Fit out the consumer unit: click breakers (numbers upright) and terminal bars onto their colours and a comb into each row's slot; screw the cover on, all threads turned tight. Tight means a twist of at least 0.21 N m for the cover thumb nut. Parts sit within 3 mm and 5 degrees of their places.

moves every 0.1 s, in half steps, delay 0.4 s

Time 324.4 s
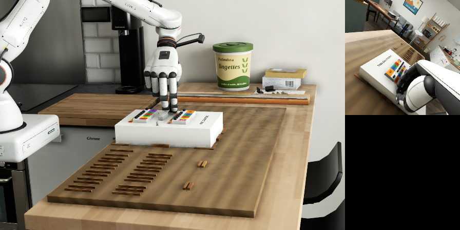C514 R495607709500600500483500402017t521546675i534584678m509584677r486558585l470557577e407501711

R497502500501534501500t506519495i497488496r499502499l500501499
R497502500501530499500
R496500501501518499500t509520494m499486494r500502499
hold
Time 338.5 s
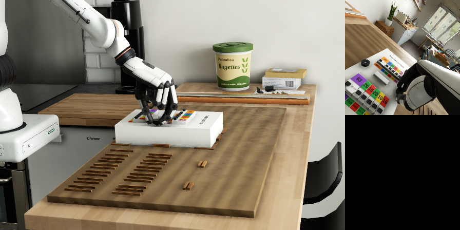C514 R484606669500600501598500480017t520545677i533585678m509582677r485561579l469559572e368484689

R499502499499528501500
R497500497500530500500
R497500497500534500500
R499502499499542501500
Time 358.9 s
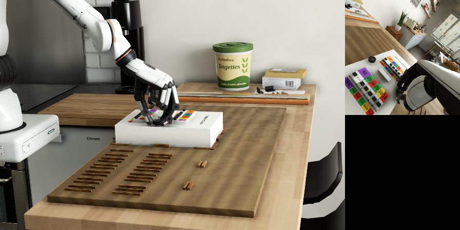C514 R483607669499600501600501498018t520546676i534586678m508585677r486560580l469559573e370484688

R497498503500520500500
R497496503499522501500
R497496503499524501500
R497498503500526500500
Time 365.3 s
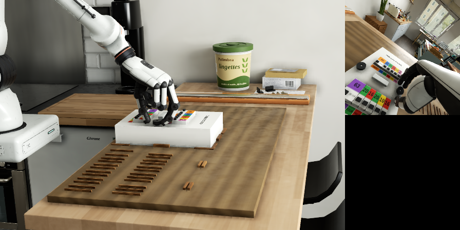C514 R483606669499600500596501473036t522538677i534595678m509595678r486557594l469556585e367483690

R500500500501474499500
R499498499500474500500
R499498499500468500500
R499498499501460499500
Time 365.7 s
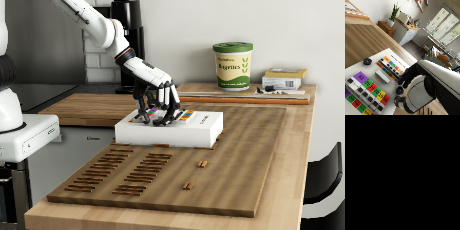C514 R483606669499600500599501490036t522538677i534595678m509595678r486557594l469556585e368484689

R500498497503452500500
R500498497501442501500
R500500497501430501500
R499500499501422501500
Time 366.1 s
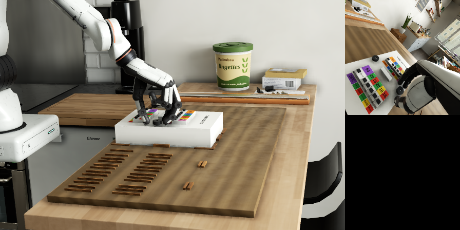C514 R483606669500600500599500513036t522538677i534595678m509595678r486557594l469556585e370484688

R499502499501410501500
R499502499501400501500
R500502497503392503500
R500502497501392504500t500504500i499496500m500497500
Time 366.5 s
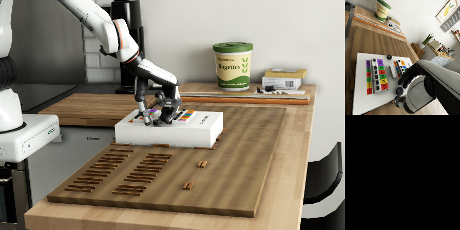C514 R484606669500600499582500557036t522538677i534595678m509595678r486557594l469556585e379486683

R499504499500408506500t500506500i499494500m500495500
R497504500500428506500t500506500i500494500m500495500
R497502500500460506500t500505500i500494500m500495500
Rt500505500i500494500m500495500
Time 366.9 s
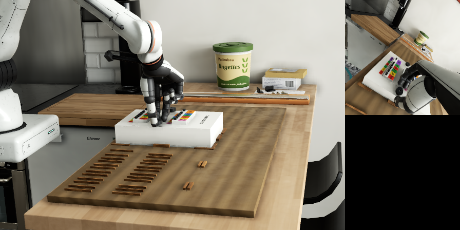C514 R485606669502600500518500598036t522538677i534595678m509595678r486557594l469556585e396494674

Rt500505500i500499500m500495500
Rt500500499m500495500
R496500498500504500500m500499500
R496500498500530500500t500507498i499493498m500498499r500500499l501500499
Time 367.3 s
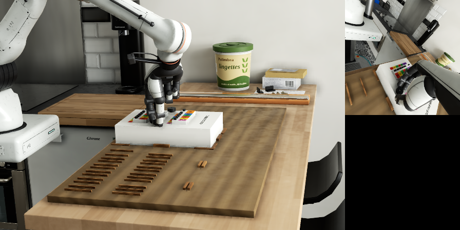C514 R485606669500600500475500597022t522545677i534588679m509588678r486557594l469556585e409503672

R496500498500562500500t501514497i499490498m500496498r500500496l501501496
R496498498499586499500t502518496i499489498m499493497
R496498498499602499500r500500496l501501496
R494498500500606497500i498491497r500500496l501501497
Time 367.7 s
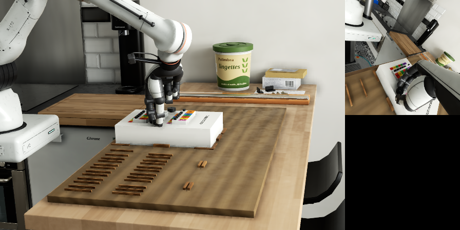C514 R485606669500600500479500598021t521545676i534588679m509586678r486557594l469556585e409503672

R494498500499604496500t504516495m500494497r500501496l501501497
R493498501497596497500r500501496l500501497
R493498501497586497500i498491497r500501496l500501497
R494498503497574497500
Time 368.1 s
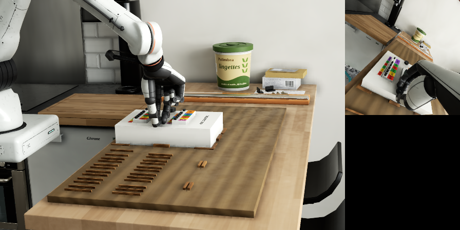C514 R484607669498600500545501589017t520547677i535586679m508585678r486557589l470557580e396494674

R494496503497562497500t504516496r500501496l500501497
R496498504497552497500
R497498503497542497500i498490497r500501497l500501497
R497498503497536500500t505516496r499502498
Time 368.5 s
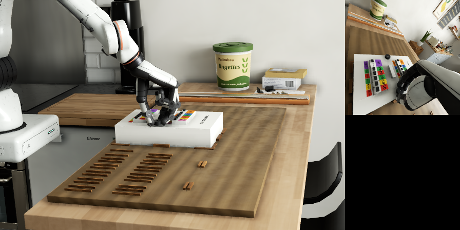C514 R484607668498600501592501540018t520547676i534587679m509585678r486558584l469558576e379486682

R497498503497530500500
R497498503499526499500
R497498503499524499500
R497498503499522499500
